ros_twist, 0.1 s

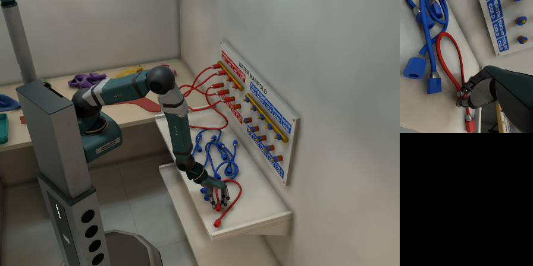R 302 -468 808, -20 -34 -92, 81 -58 4, 16, tips 14 30 127, 22 62 128, 5 60 128. Base. Camera -600 -1247 2046, 58 56 -59, 70 -72 0

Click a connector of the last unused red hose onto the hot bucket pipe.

twist: {linear: {x: 0.090, y: 0.093, z: 0.174}, angular: {x: 0.04, y: 0.31, z: 0.54}}
gripper: {position: 0.001}
thumb: {thumb_x: 0.000, thumb_y: 0.000, thumb_z: 0.000}
index: {index_x: 0.000, index_y: 0.000, index_z: 0.000}
middle: {middle_x: 0.000, middle_y: 0.000, middle_z: 0.000}
cmd_vel: {linear: {x: 0.000, y: 0.000}, angular: {z: 0.00}}
